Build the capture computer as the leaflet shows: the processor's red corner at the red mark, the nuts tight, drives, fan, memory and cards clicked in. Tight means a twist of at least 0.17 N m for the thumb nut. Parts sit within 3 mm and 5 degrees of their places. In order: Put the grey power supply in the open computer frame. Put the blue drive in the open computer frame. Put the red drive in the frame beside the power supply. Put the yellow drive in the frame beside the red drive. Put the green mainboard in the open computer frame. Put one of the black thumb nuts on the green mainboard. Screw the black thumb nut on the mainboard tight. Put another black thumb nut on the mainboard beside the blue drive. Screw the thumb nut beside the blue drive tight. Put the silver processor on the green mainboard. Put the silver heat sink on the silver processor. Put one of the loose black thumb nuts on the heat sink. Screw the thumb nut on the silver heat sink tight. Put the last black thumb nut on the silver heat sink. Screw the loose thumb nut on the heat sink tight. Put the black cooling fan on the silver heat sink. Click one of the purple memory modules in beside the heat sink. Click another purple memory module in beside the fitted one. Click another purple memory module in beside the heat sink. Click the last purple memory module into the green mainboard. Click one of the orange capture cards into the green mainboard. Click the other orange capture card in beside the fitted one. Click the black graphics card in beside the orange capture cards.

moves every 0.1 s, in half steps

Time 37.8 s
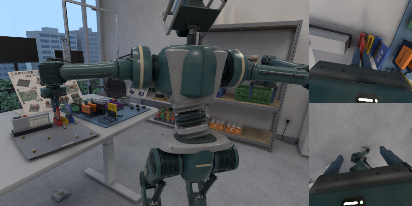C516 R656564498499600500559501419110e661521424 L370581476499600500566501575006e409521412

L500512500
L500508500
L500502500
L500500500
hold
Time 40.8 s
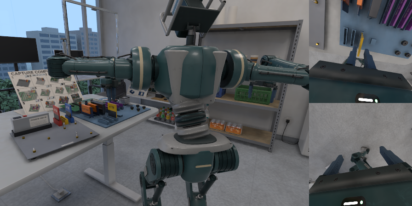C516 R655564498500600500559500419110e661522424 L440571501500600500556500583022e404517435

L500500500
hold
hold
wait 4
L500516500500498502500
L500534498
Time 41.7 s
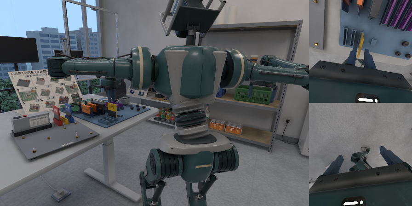C516 R655564498500600500559500419110e661522424 L439573501499600500555501583022e404517435

L500542498
L500540500
L500532500
L500522500
L500512500
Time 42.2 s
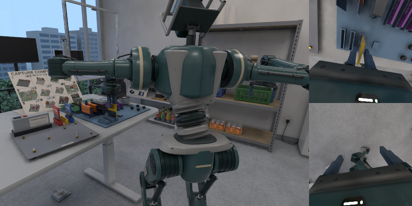C516 R655564498500600500559500419110e661522424 L439582501499600500555501583022e404519436

hold
hold
L500500500500500500478
hold
hold
hold
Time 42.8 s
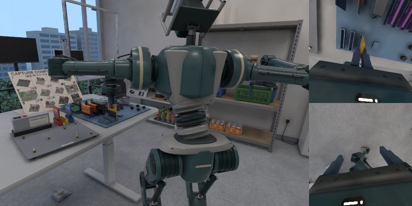C516 R655564498500600500559500419110e661522424 L439582501499600500555501583007e404519436

hold
hold
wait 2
L500480500
L498458500
L494440499
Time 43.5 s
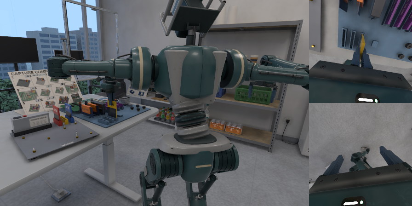C516 R655564498500600500559500419110e661522424 L439576501499600500555500583006e404518435

L487430495
L471426491500502502500
L452432487
L433440480500504500500
L420450475
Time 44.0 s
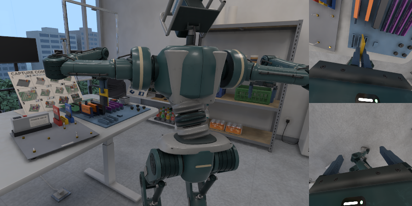C516 R655564498500600500559500419110e661522424 L427558497499600501557500582006e405517428

L410462473498506500500
L404474471498508500500
L404480471500506502500
L404480471500506502500e509508480
L402480471500508502500e505508487
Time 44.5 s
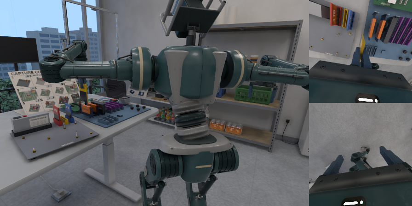C516 R655564498500600500559500419110e661522424 L403551490500600500562500579006e407519419

L404482473500508500500e503504495
L409486475500506500500e502500500
L415490476500504502500e499500504
L436504483
L456522487500502502500
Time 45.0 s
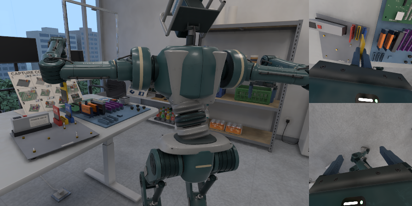C516 R655564498500600500559500419110e661522424 L379549483500600500566500575006e407519418

L473546494
L484566496
L490572498
L496568499
L498554500
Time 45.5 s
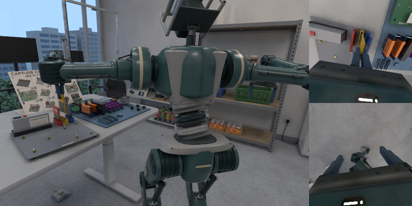C516 R655564498500600500559500419110e661522424 L376565482500600500566500575006e408519415

L498542500
L498524500
hold
hold
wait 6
L502502500
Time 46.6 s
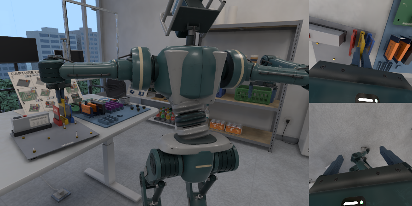C516 R655564498500600500559500419110e661522424 L375571482500600500566500575006e408519414

L501506502
L501510502
L500512500
L500512500
L500510500
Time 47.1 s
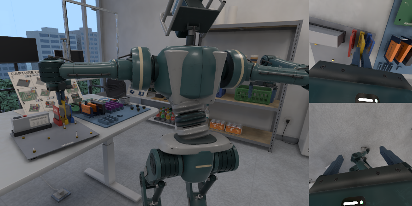C516 R655564498500600500559500419110e661522424 L376573482500600500566500575006e408519414

L500510500
L500510500
L500510500
L500510500
L500512500
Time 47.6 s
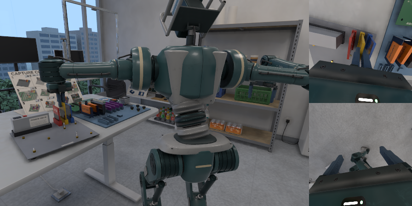C516 R655564498500600500559500419110e661522424 L376576482500600500566500575006e408519415

L500512500
L500510500e500508502
L500510500
L500510500
L500510500
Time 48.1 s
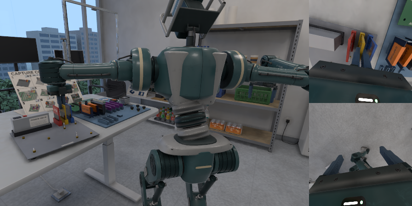C516 R655564498500600500559500419110e661523424 L376579482500600500566500575006e408520415

L500510500
L500510500
L500510500
L500514500
L498518500498500500500
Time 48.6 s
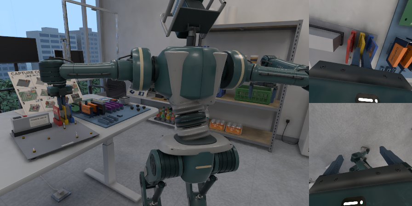C516 R656564498500600500559500419110e661522424 L376580482499600500566501575006e408520415

L498522500
L500522500
hold
L500520500
L500516500
L500510500
L500506500
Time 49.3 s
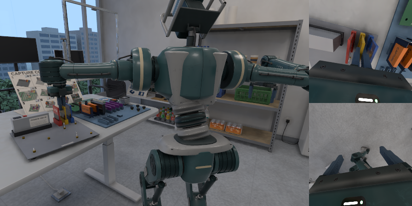C516 R655564498500600500559500419110e661523424 L376581482499600500566501575006e408520415

L500504500
hold
hold
L500502500500500500514
L500500500
hold
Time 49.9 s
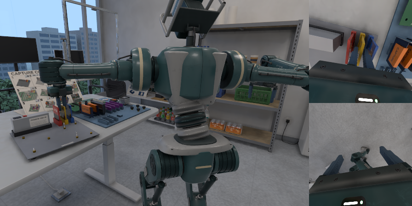C516 R655564498500600500559500419110e661523424 L376581482499600500566501575020e408520415

L500494500
L500476500
L500458500500502500500
L496456501500508500500
L491464502500514500500
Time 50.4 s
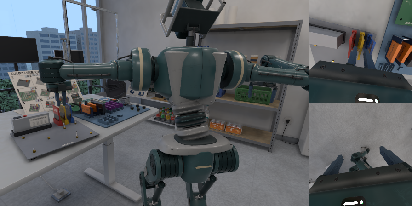C516 R655564498500600500559500419110e661522424 L375573482499600500568501573020e408520415

L485480503500520498500
L483492502500524498500
L489498502500518500500
hold
hold
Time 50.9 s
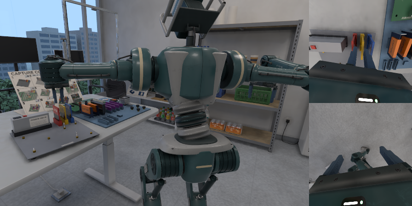C516 R655564498500600500559500419110e661522424 L372570482500600500579500562020e408519416

hold
B503501497
B514503488
B529505475
B543506463
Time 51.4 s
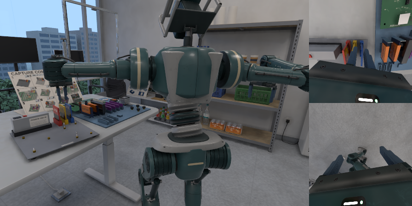C516 R655563499500600500555501416110e658522425 L372570499500600501582500558020e405519427

L499502504 B552507455
B555507451
B554507452
B547506458
B537505467
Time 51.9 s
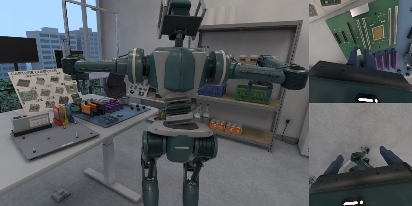C516 R656564507500600500540500408110e645523433 L376571555500600500590500543020e396519479

B523503480
hold
hold
hold
hold
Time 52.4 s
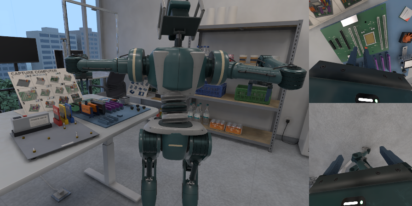C516 R656564507500600500538500407110e643522435 L378570561500600500591500541020e396519489

hold
hold
L496502501500504500516
L477512509500526500500
L459524517500552500500
